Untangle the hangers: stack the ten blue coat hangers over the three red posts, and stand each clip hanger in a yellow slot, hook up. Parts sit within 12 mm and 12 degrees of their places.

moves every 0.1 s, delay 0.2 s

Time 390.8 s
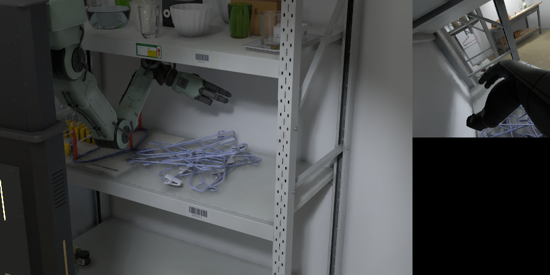C521 R514667802585540535539496408083t520505649i531607650m508607650r487549580e426683735

R499496496500501490500
R500498498500501495500
R500500499
hold
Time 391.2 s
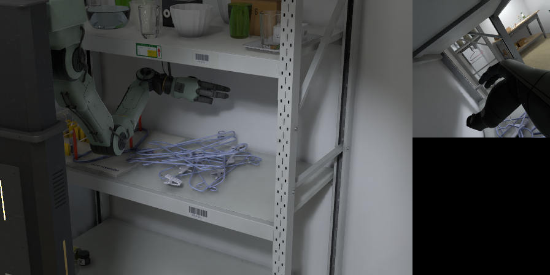C521 R513665800591526532536489407083t520505649i531607650m508607650r487549580e424685732

hold
R501501498499498499500
R502502495496495499500
R504504488491488498500
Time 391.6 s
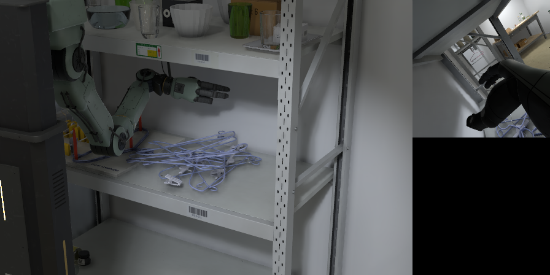C521 R514665800591525533537488408083t520505649i531607650m508607650r487549580e424686731

R505506482487482496500
R505507479485479495500
R505507479484478495500
R506507479484478495500
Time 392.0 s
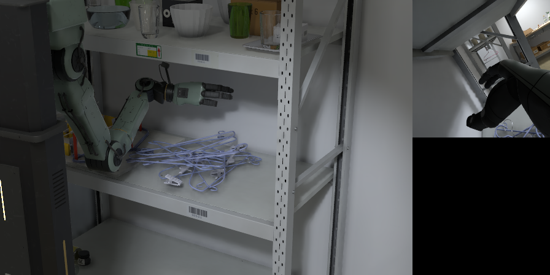C521 R515668794582529549557471423083t520505649i531607650m508607650r487549580e422697713

R506507479485478495500
R505506481486480495500
R505505483487482496500
R504504485488484496500
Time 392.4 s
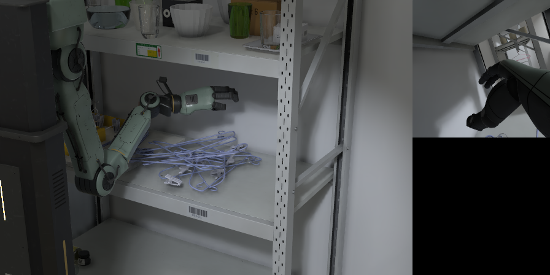C521 R517671786565539565575451455083t520505649i531607650m508607650r487549580e418704693

R504504487490487497500
R504503489492488497500
R504503490492488497500
R504503490492489498500
